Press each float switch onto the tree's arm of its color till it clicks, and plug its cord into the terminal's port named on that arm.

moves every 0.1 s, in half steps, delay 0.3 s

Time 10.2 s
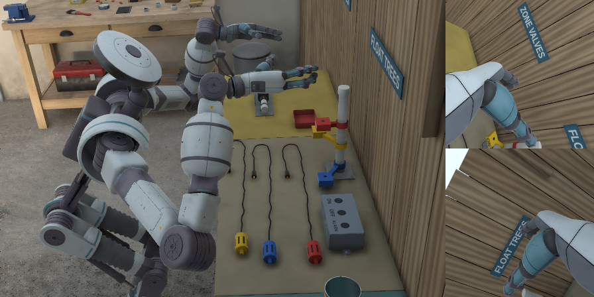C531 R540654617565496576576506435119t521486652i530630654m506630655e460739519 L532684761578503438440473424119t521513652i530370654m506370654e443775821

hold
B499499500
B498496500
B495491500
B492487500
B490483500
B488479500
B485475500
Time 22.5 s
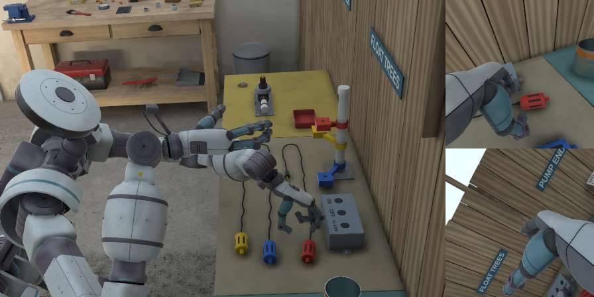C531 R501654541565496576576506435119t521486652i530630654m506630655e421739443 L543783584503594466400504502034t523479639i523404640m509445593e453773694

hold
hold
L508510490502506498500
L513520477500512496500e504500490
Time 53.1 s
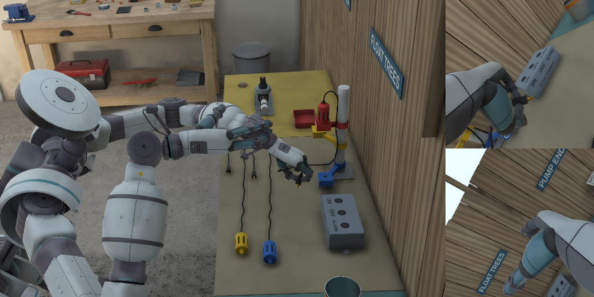C531 R501654541565496576576506435119t521486652i530630654m506630655e421739443 L552774636542591505427530561005t524461633i527427635m509444579e436749731

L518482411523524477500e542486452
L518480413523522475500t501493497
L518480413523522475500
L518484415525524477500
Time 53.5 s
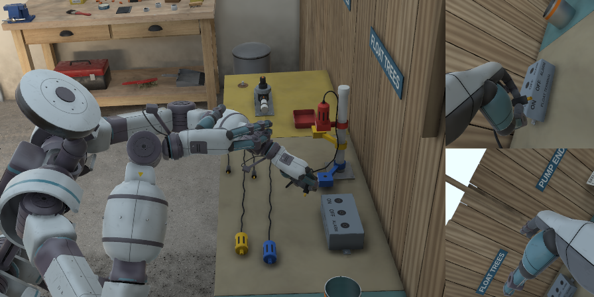C531 R501654541565496575576506435119t521486652i530630654m506630655e421739443 L557769615559580512445529579005t524461633i527427635m509444579e446748721

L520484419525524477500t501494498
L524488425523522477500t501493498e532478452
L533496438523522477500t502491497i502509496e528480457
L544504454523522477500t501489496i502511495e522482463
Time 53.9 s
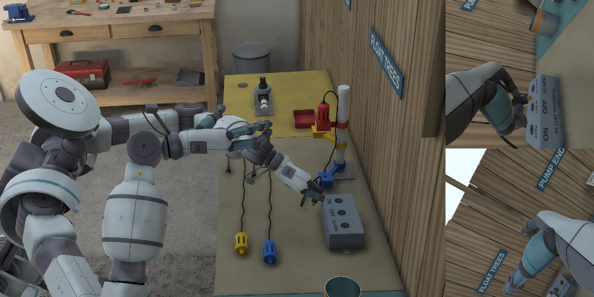C531 R501654541565496575576506435119t521486652i530630654m506630655e421739443 L561765600572567514462522590005t524461632i527426635m509444579e454745710

L551514474521522479500t501488495i502512494
L554518489519520481500t502486494i503513493
L548520500515516483500t502485493i503515492
L540516502511514487500
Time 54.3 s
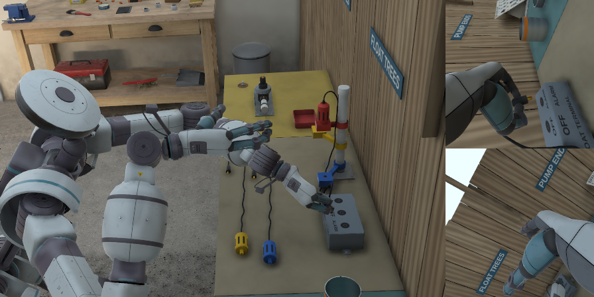C531 R501654541565496575576506435119t521486652i530630654m506630655e421739443 L569764587585552512479511597005t524461633i527427635m509444579e459741701

L530512503510510490500t502486494
L522508503506508492500t502488496i502512494
L512506501504504496500t501492497i501509496m500500499
Lt501493498i501508497
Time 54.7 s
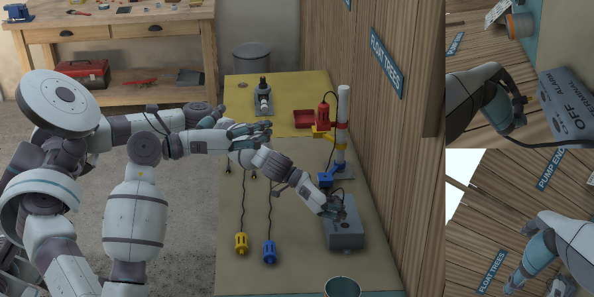C531 R501655541565496576576506435119t521486652i530630654m506630655e421739443 L579768587591541507491502600004t524460632i527427635m509444579e461739698

hold
hold
L498504498498500500500
L498508496494500498500
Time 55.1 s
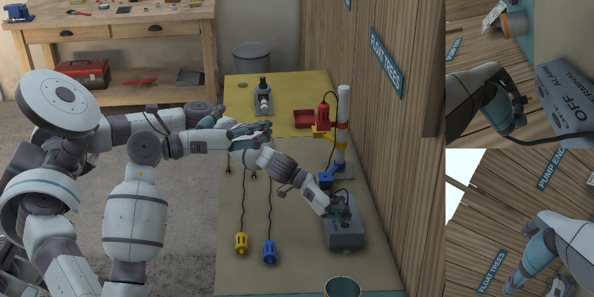C531 R501654541565496576576506435119t521486652i530630654m506630655e421739443 L582768587592539506494500600005t524461633i527427635m509444578e461738698

L496514494492500498500
L496518494492500496500
L496516496
L498518498t502491497i502509496m500500501
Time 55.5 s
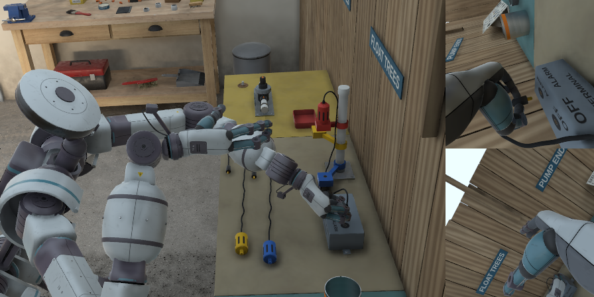C531 R501654541565496576576506435119t521486652i530630654m506630655e421739443 L581769586592538505493503600005t524461633i527427636m509444578e460743698

L500512500
L500512500t501492497i501508496
L500510500i501508496
L500510500
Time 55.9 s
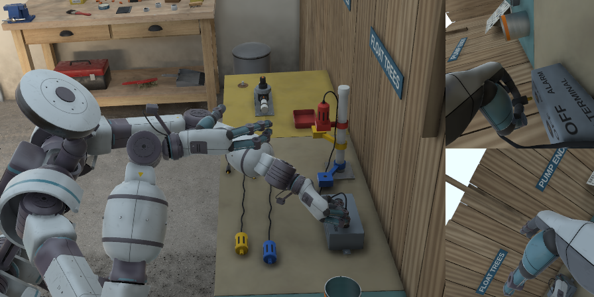C531 R501654541565496576576506435119t521486652i530630654m506630655e421739443 L581773585593537504494506600005t525461633i527427636m509444578e460748698

L500510500
L500508500
L500508500
L500510500t502491497i502509495
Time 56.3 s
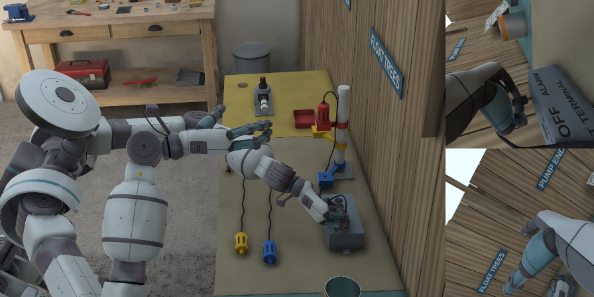C531 R501654541565496576576506435119t521486652i530630654m506630655e421739443 L581775585593537504494506600005t525461633i527427636m509444579e459749697

Lt502490496i502510494
L500508500t502488496i502512494
Lt503487495i503513493
Lt503485494i503514492
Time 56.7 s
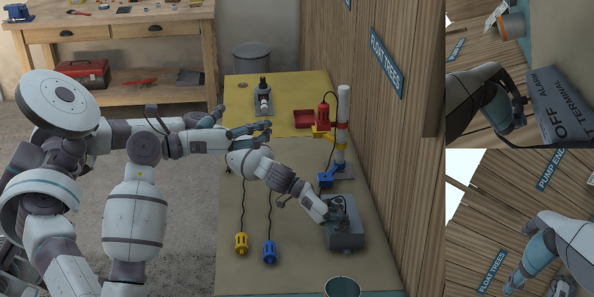C531 R501654541565496576576506435119t521486652i530630654m506630655e421739443 L581776585593537504494506600005t524461633i527427635m509444579e459750697

Lt504480491i504519489
L502512502t505472485i505526482m500500501
L502516504t506471484i506527482
L502520506t506471484i506528481
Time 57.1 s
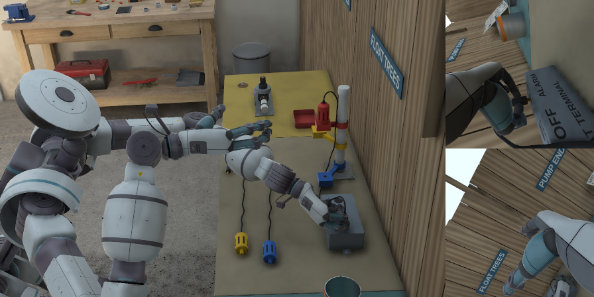C531 R501654541565496576576506435119t521486652i530630654m506630655e421739443 L581776585593537504494506600004t524460633i528427635m509444579e459750697

L504520506m500500499
L504522506
L504524508
L504526508
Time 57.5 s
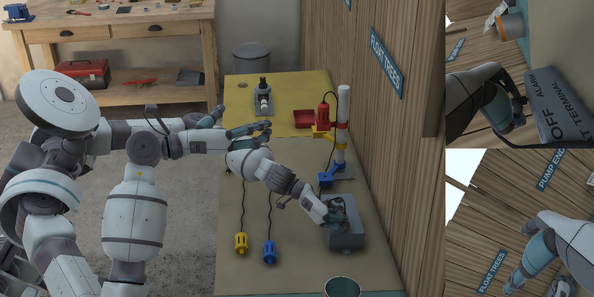C531 R501654541565496576576506435119t521486652i530630654m506630655e421739443 L581777586593537504494506600003t523459632i527427635m509444579e459751697

L506528510
hold
L506530510
hold
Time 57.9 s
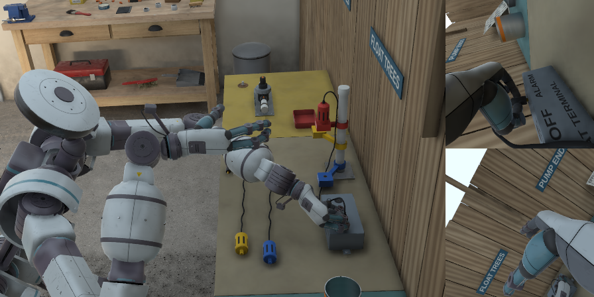C531 R500654541565496576576506435119t521486652i530630654m506630655e421739443 L581777586593537503494506600003t522458632i527427635m509444578e459752697

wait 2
L506500506t506475487i505526484
L506494508t506478489i505523487
L506482510t504480490i504521488
L502468508t504481491i504520489
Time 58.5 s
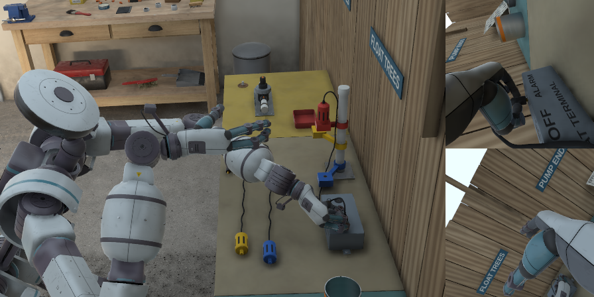C531 R500654541565496576576506435119t521486652i530630654m506630655e421739443 L581777586593537504494506600003t522458632i527427635m509444578e459751697

L500456506t502482492i504519490
L500460502t502484492i504517491
L502476498t501488494i503514493m500500499
Lt502491497i499510495m500499498
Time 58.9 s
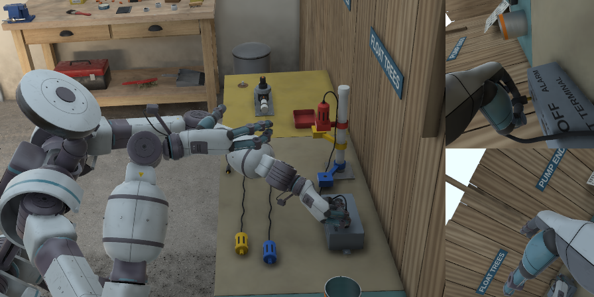C531 R501654541565496576576506435119t521486652i530630654m506630655e421739443 L581772587593537504493506600003t524459633i527427635m509444578e459747699

L500500500t503493497i494508496m500500499
hold
Lm500500501
hold
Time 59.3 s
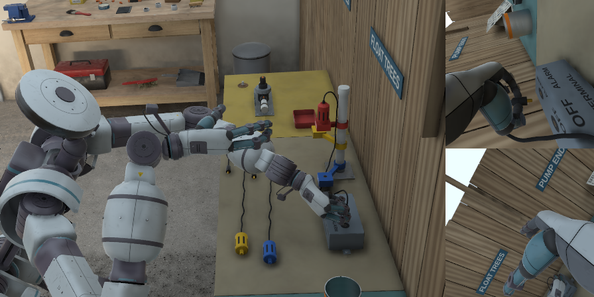C531 R501655541565496576576506435119t521486652i530630654m506630655e421739443 L582769587593537504494506600005t523460633i527427636m509444577e460744699

hold
L500502498498500502500
L500506496498500504500
L500510494498500504500
L498512492498500506500
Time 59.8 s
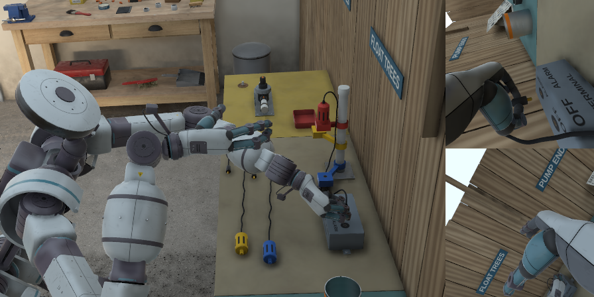C531 R501654541565496576576506435119t521486652i530630654m506630655e421739443 L581769587593537504494506600005t523461633i527427636m509444578e460744699

L498516494
L500514498498500502500
L500516500
L500512500
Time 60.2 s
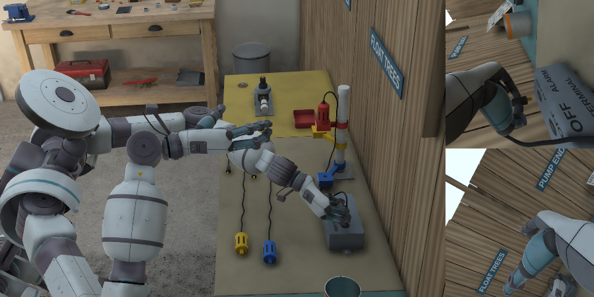C531 R501654541565496576576506435119t521486652i530630654m506630655e421739443 L581771585591541503493507600005t523461633i527427636m509444578e460744698

L500512500
L500510500
L500510500
L500508500
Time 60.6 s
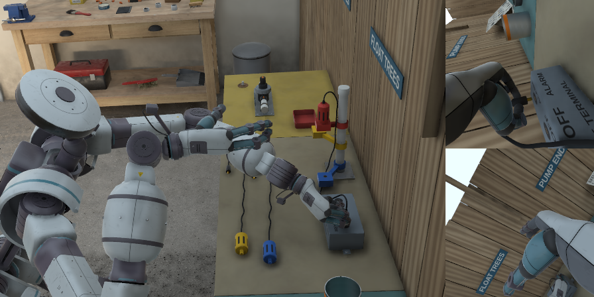C531 R501654541565496576576506435119t521486652i530630654m506630655e421739443 L581774585591541503493508599005t523461633i527427636m509444578e460747697

L500508500
L500508500
L500508500t502490497i502510496m500501501
Lt502489496i502511494
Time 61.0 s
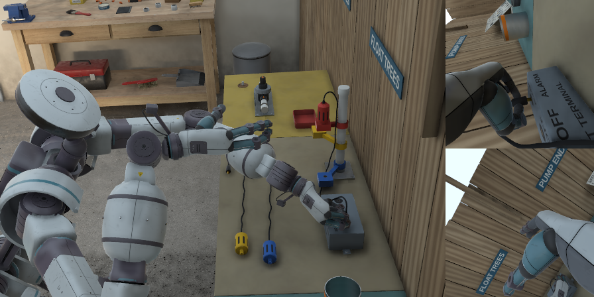C531 R501654541565496576576506435119t521486652i530630654m506630655e421739443 L581776585591541503493508599005t523461633i527427636m509444578e460748697

Lt503487495i503513493
Lt503485494i503515492
Lt504483493i503517491
L502508502t505475487i504524484m500500501
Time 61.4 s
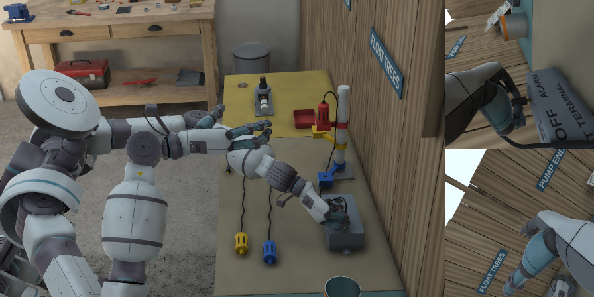C531 R501654541565496576576506435119t521486652i530630654m506630655e421739443 L581776585591541503493508599004t522460633i527427636m509445579e460748697

L502514504t506470484i506528481
L504518506t506470484
L504520506m500500499
L504520508i506529480
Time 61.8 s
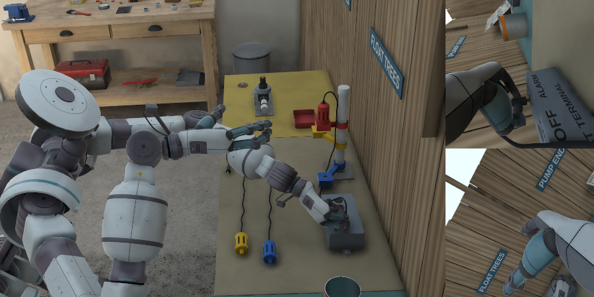C531 R501654541565496576576506435119t521486652i530630654m506630655e421739443 L581777585591541503493508599003t522459632i527427635m509445579e460749697

L504524508
L506526510
L506528510
L506528510502500502500
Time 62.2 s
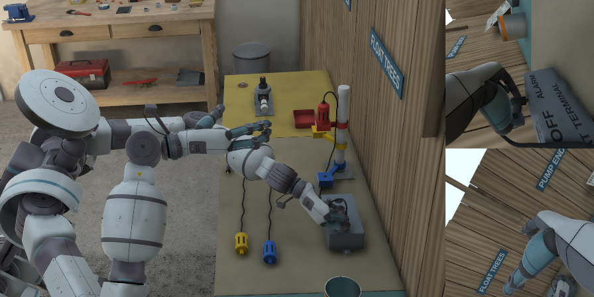C531 R500654541565496576576506435119t521486652i530630654m506630655e421739443 L581777585591541502494508599002t520458632i527427635m509445579e459750697

L507530512
hold
hold
L506502506
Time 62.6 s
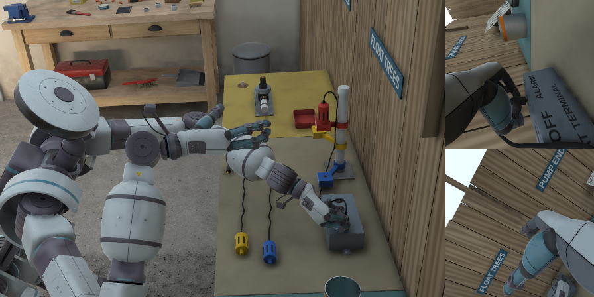C531 R500654541565496576576506435119t521486652i530630654m506630655e421739443 L581778585591541502494509599002t520458632i527427635m509445578e460749697

L506496510t508475487i506526484
L506484510t507478488i505523486
L504468510t505480490i504522488
L502456506t503481491i504520489
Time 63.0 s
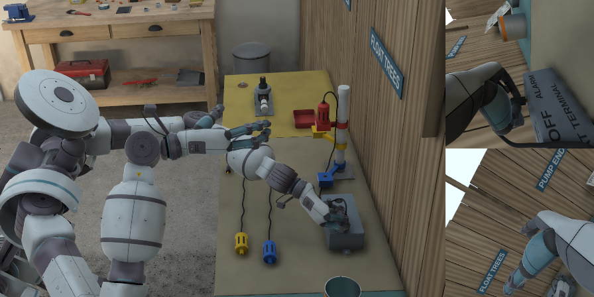C531 R501654541565496576576506435119t521486652i530630654m506630655e421739443 L581777585591542503493508599002t521458632i527427635m509445578e460748697

L500460504t503481491
L500478498t504485493i502517491m500499499
Lt504489496i502513494m500499498
Lt503492498i502509496
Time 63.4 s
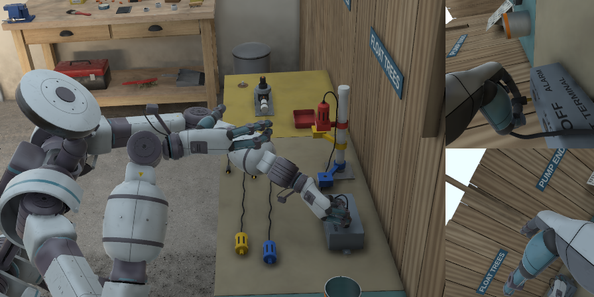C531 R501654541565496576576506435119t521486652i530630654m506630655e421739443 L582771587591541503493508599003t522459632i528427636m509445578e460743699

hold
Lm500500501
hold
L500502500
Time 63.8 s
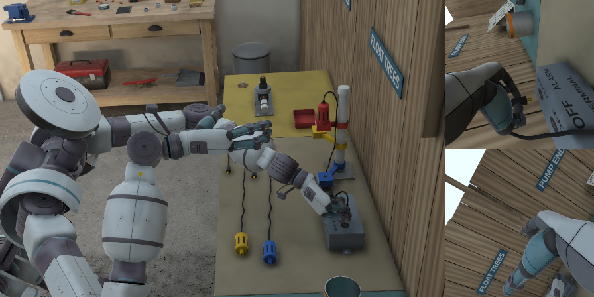C531 R501655541565496576576506435119t521486652i530630654m506630655e421739443 L582769587591541503493508600005t523460633i527427636m509444577e460742698

L498504498
L496508496498500500500
L496512494496500500500
L496516496
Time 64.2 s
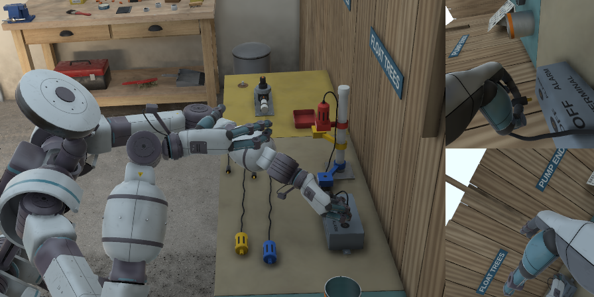C531 R501654541565496576576506435119t521486652i530630654m506630655e421739443 L582770587591541503494508600005t523461634i527427636m509444578e460742698

L498514498
L498512498
L500512498
L500510500
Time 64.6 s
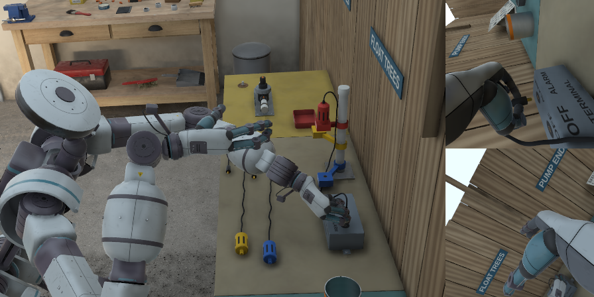C531 R501654541565496576576506435119t521486652i530630654m506630655e421739443 L581772586591542502493509599005t523461634i527427636m509444578e460746698

L500510500
L500508500
L500508500
L500508500
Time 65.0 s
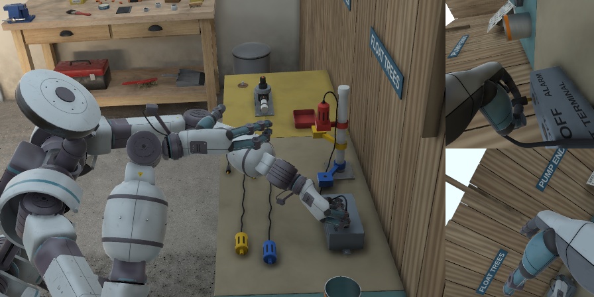C531 R501654541565496576576506435119t521486652i530630654m506630655e421739443 L581774586591541502493509599005t523461634i527427636m509444578e460748698

L500510500
hold
Lt503489496i502511495m500501501
Lt503488495i502512494
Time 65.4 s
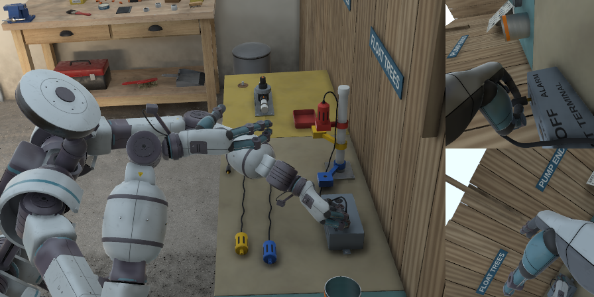C531 R501654541565496576576506435119t521486652i530630654m506630655e421739443 L581776585591541502494509599005t523461633i527427636m509444578e459749698

Lt503486494i502514493
Lt503485493i502515492
L502508502t505477488i504522486m500500501
L502514504t506470483i506528480
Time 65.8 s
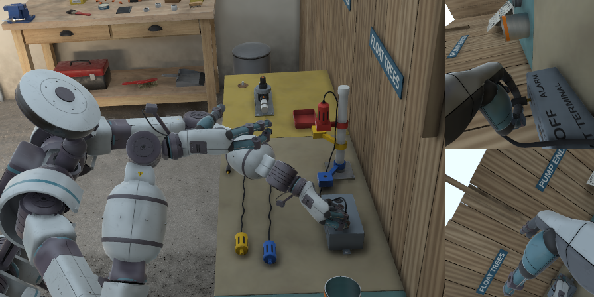C531 R501654541565496576576506435119t521486652i530630654m506630655e421739443 L581776585591541502494509599004t522460633i528427636m509445579e459749698

L502518506
L504522506i506529480
L504520508t507471484m500500499
L504522508
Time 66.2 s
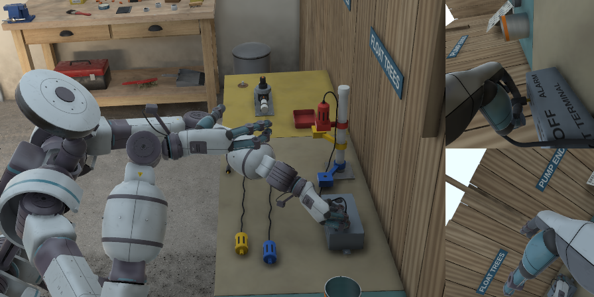C531 R501654541565496576576506435119t521486652i530630654m506630655e421739443 L581777585591541502494510599003t521459632i527427636m509445579e459750697

L504526510
L506526510
L506528510
L506530510
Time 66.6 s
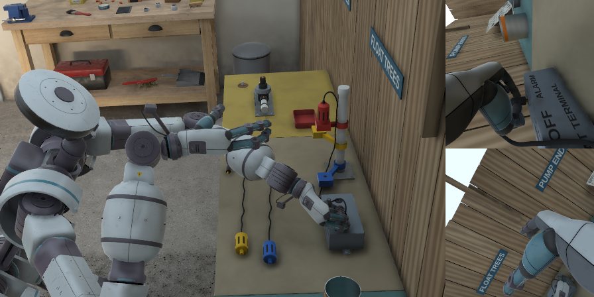C531 R500654541565496576576506435119t521486652i530630654m506630655e421739443 L581778585591541501494510599002t520458632i527427636m509445579e459751697

hold
hold
hold
L504508504
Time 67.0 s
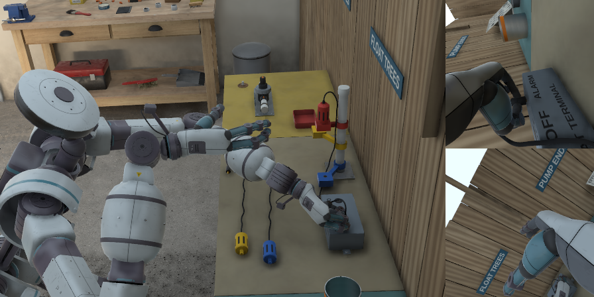C531 R500654541565496576576506435119t521486652i530630654m506630655e421739443 L581779586591541501494511599002t521458632i527427636m509445579e459751697

L504510504
L504508504
L502504504
hold
L502504504
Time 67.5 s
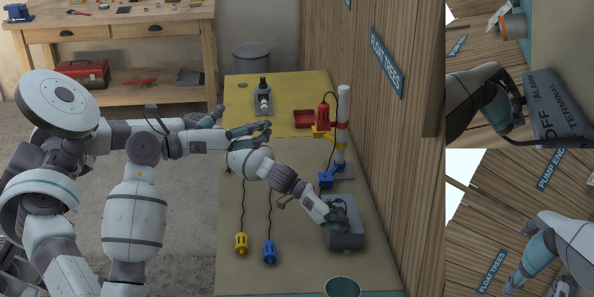C531 R501654541565496576576506435119t521486652i530630654m506630655e421739443 L581779586591542501494510599002t521458632i527427636m509445579e459751697

hold
hold
L502502504
L502500504
L502498504
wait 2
L500500502t503484493i503516492
L498500502t499500500i500501500
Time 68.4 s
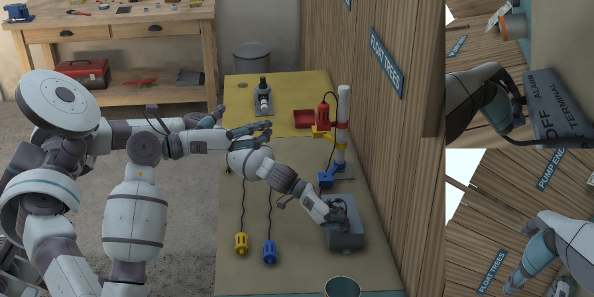C531 R501654541565496576576506435119t521486652i530630654m506630655e421739443 L581778586591542502494510599002t522458632i527427636m509445579e459751697

Lt500501500i499500500
L498500502
L496500502t500500499i500501499
L492498500t500500499i500500499
L478492499500500502500t500504500i500496499m500500501
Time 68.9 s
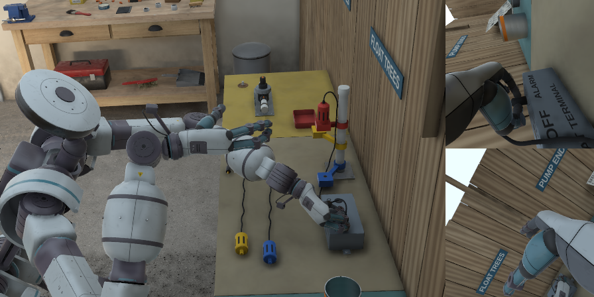C531 R501654541565496576576506435119t521486652i530630654m506630655e421739443 L581778586591541502493510599006t522461633i527425637m509445579e459751698

L458482498498498502500t501509501i499491498m500501507
L430470497498498502500t502512502i498488499m500502509
L406466498496498504500t502511502i498489500m500501509
L396462499496496504500t500510505i498490502m500500507
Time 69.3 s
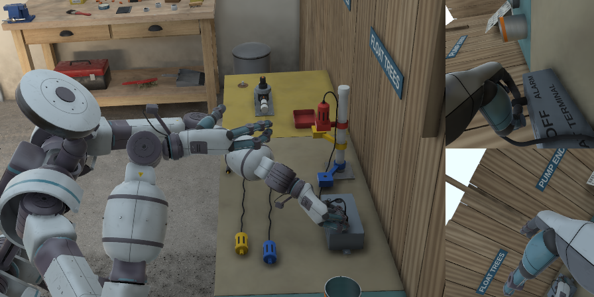C531 R501655541565496576576506435119t521486652i530630654m506630655e421739443 L578777586591542502493509599009t522463633i527422636m509445579e457752700

L396462499494494506500t498507506i498492505m500499505e476510537
L402464497491488512500t499504504e483508525
L412468498485484517500t500501500e487514515
L432480499481480521500t500500499m500500501
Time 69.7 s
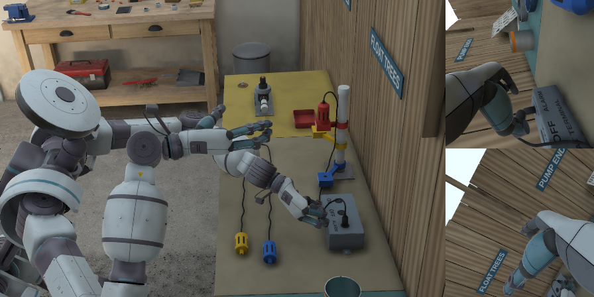C531 R501654541565496576576506435119t521486652i530630654m506630655e421739443 L558770586590544503491512599030t523477637i524408637m509446591e452755709

L452486504479478523500t501500499
L464490504479476525500
L466490504479476525500
L466490502479478525500
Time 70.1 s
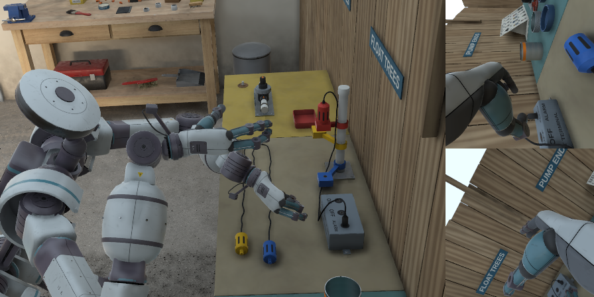C531 R501654541565496576576506435119t521486652i530630654m506630655e421739443 L540764586581558508475522594034t523479638i523404640m509446593e450758710

L466490504479478523500
L468488504479478523500
L468492506479476523500e505506488
L468490506479476523500
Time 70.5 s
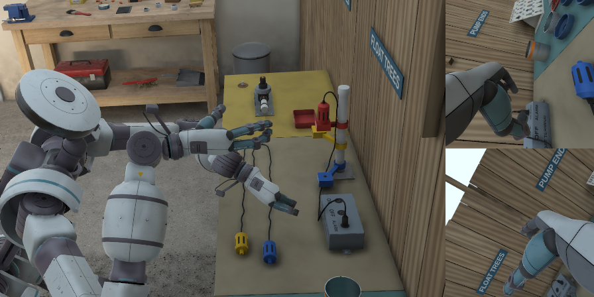C531 R501654541565496576576506435119t521486652i530630654m506630655e421739443 L533763587570571510458529586034t523479638i523404640m509446593e450762708

L468490506479478523500
L470496505479478525500
L476500505481478525500
L482510505481478523500
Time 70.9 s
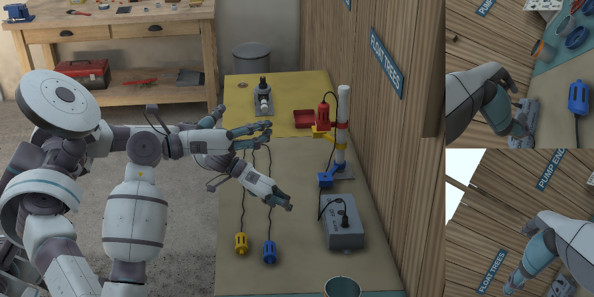C531 R501655541565496576576506435119t521486652i530630654m506630655e421739443 L526761588555583508439533572034t523479638i523404640m509446593e451764706

L488516507479478523500
L492526506479478523500
L496530506479478523500
L500534506479478523500
